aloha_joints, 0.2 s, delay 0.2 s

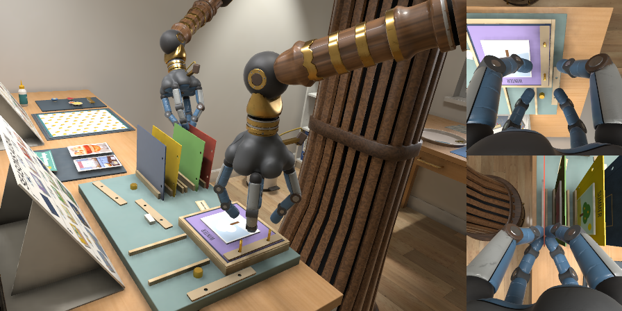R joints 95 63 -131 114 79 -47 63, 426 -264 166, 9 57 -81, 74 -59 -33, 7, tips 0 -13 179, 13 0 180, 0 13 180, -13 0 180. L joints 49 70 -124 104 62 -66 21, 531 204 140, -6 0 -100, -70 71 4, 63, tips 0 42 179, 41 0 179, 0 -41 179, -41 0 179. Torso joints 620. Base. Camera 979 675 531, -58 -72 -38, -80 59 10
[0.861, 1.214, -2.166, 1.813, 1.085, -1.148, 0.373, 0.32, 0.000, 0.042, 0.179, 0.041, 0.000, 0.179, 0.000, -0.041, 0.179, -0.041, 0.000, 0.179, 1.656, 1.100, -2.281, 1.982, 1.382, -0.824, 1.098, 0.04, 0.000, -0.013, 0.179, 0.013, 0.000, 0.180, 0.000, 0.013, 0.180, -0.013, 0.000, 0.180, 0.620, 0.000, 0.000, 0.000]

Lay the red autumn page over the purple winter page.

[0.863, 1.223, -2.157, 1.824, 1.098, -1.160, 0.372, 0.60, 0.000, 0.070, 0.179, 0.071, 0.000, 0.179, 0.000, -0.071, 0.179, -0.071, 0.000, 0.179, 1.655, 1.100, -2.281, 1.982, 1.382, -0.824, 1.099, 0.00, 0.000, 0.008, 0.164, -0.019, 0.000, 0.156, 0.000, -0.021, 0.155, 0.021, 0.000, 0.156, 0.619, 0.000, 0.000, 0.000]
